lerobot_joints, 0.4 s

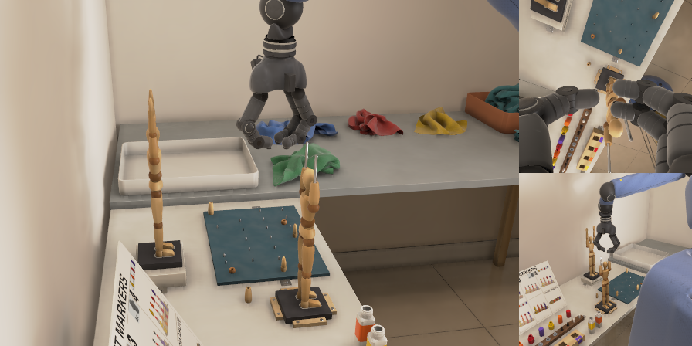R joints 133 17 -118 104 -68 35 -50, 712 -4 323, 2 -3 -100, -72 -69 0, 14, tips 0 -19 158, 15 18 160, -15 18 160. Torso joints 565. Camera 471 1027 709, 23 -89 -39, -97 -26 2
{"j1.pos": 133.1, "j2.pos": 16.6, "j3.pos": -118.0, "j4.pos": 104.5, "j5.pos": -67.8, "j6.pos": 34.6, "j7.pos": -49.7, "grip.pos": 9, "thumb_x.pos": 0.0, "thumb_y.pos": -19.0, "thumb_z.pos": 158.2, "index_x.pos": 15.2, "index_y.pos": 17.7, "index_z.pos": 159.6, "middle_x.pos": -15.2, "middle_y.pos": 17.6, "middle_z.pos": 159.6, "t1.pos": 565.0}

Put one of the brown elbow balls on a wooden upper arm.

{"j1.pos": 126.8, "j2.pos": 16.3, "j3.pos": -121.9, "j4.pos": 101.4, "j5.pos": -64.0, "j6.pos": 29.3, "j7.pos": -50.6, "grip.pos": 8, "thumb_x.pos": 0.0, "thumb_y.pos": -17.8, "thumb_z.pos": 158.4, "index_x.pos": 15.2, "index_y.pos": 16.6, "index_z.pos": 159.6, "middle_x.pos": -15.2, "middle_y.pos": 17.1, "middle_z.pos": 160.6, "t1.pos": 564.0}
